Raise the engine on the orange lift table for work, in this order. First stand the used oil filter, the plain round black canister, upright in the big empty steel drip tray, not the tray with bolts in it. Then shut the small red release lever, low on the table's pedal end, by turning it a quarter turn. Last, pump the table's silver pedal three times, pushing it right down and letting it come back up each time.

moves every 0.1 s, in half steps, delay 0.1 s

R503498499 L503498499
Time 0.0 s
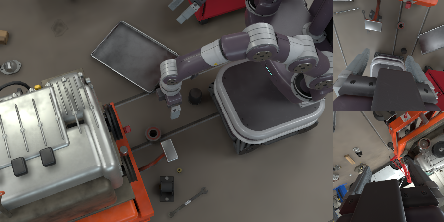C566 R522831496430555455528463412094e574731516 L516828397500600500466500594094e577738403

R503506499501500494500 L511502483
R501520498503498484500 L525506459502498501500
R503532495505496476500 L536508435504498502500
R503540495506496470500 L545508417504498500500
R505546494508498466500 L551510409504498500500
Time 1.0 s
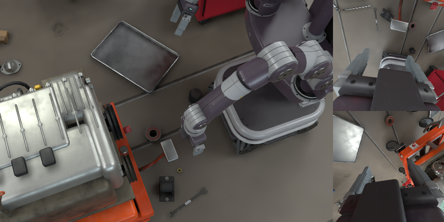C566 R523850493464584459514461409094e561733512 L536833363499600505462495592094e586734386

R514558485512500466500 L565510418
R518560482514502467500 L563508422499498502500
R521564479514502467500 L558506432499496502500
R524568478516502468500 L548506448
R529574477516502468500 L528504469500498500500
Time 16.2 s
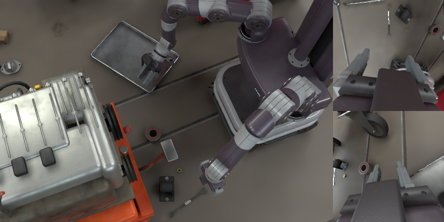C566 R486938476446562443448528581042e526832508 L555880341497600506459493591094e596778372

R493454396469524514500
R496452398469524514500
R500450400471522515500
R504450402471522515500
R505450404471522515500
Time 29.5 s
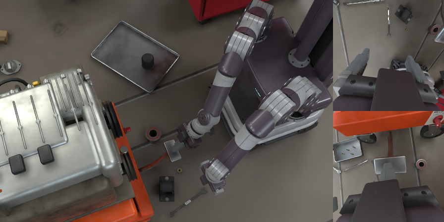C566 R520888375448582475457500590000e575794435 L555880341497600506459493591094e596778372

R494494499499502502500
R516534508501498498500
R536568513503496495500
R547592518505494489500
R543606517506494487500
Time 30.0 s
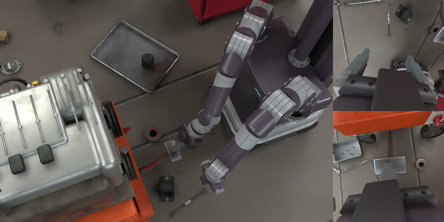C566 R524895377451583476455500589000e575796434 L555880341497600506459493591094e596778372

R535608515505496489500
R523590511504498491500
R513560506
R501514503
R492476498499500502500
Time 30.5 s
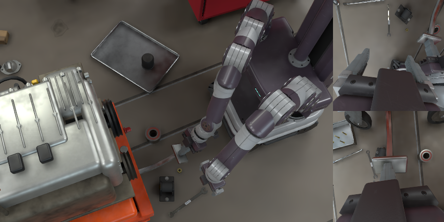C566 R529910379456587477453500589000e574804431 L555880341497600506459493591094e596778372

R478444494497502505500
R467426490494504508500
R453418486493506510500
R448422483495506511500
R454434484496504509500
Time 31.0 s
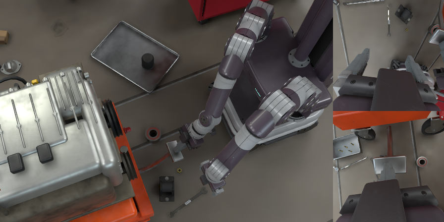C566 R522891376450583476456500590000e575795434 L555880341497600506459493591094e596778372

R467448490497504505500
R482470496498502504500
hold
R500494500
hold
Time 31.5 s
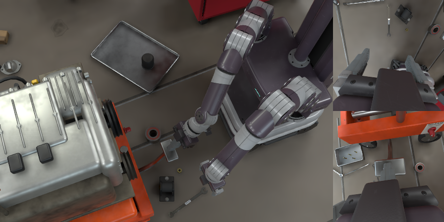C566 R517883374447581475458500591000e574792437 L555880341497600506459493591094e596778372

hold
hold
R511480505
R522460511500500500540
R532440516500500500540
R538432518500500500540
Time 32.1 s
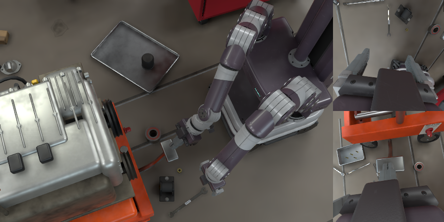C566 R521875376446581475457500590033e577785440 L555880341497600506459493591094e596778372

R535436519500500500540
R529450514501500498540
R520466510501502498524
R512478508
R505488504500500500500
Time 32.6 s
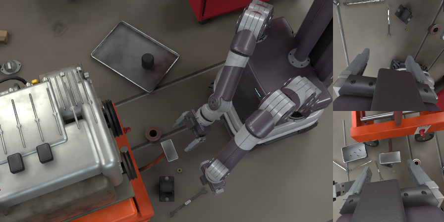C566 R527864379447581475458500591094e582777445 L555880341497600506459493591094e596778372

hold
hold
hold
hold
hold
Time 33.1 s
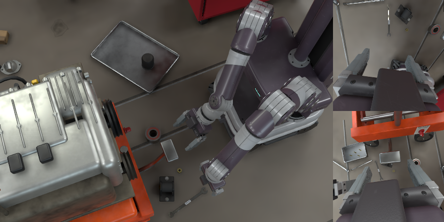C566 R527863379447581475458500591094e583776446 L555880341497600506459493591094e596778372

hold
hold
hold
hold
hold
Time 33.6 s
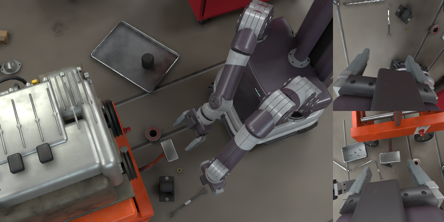C566 R527863379447581475458500591094e583776446 L555880341497600506459493591094e596778372

done
